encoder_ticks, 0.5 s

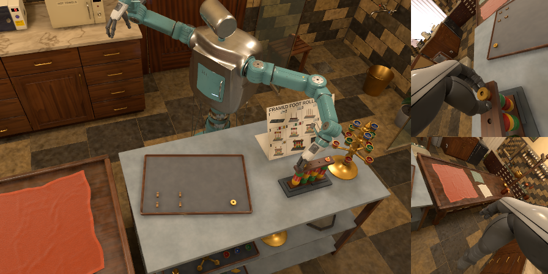R joints 122 58 -54 93 84 -115 31, 445 -363 1315, 0 0 -100, 100 0 0, 96, tips 15 -12 123, 21 106 124, 4 106 125. L joints 93 115 -88 78 118 -64 -50, 265 694 992, -4 1 -100, -99 10 4, 30, tips 15 -24 124, 24 -69 125, 6 -70 125. Torso joints 291. Base. Camera 1384 905 2281, -54 -39 -75, -64 76 7
3440,2711,1433,3105,3005,737,2403,96,15,-12,123,21,106,124,4,106,125,3110,3362,1046,2935,3392,1325,1482,30,15,-24,124,24,-69,125,6,-70,125,291,0,0,2048

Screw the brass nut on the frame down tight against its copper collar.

3440,2711,1433,3105,3005,737,2403,96,15,-12,123,21,106,124,4,106,125,2850,3467,1129,3215,3006,1598,2384,31,15,-24,124,24,-69,125,6,-70,125,290,0,0,2048
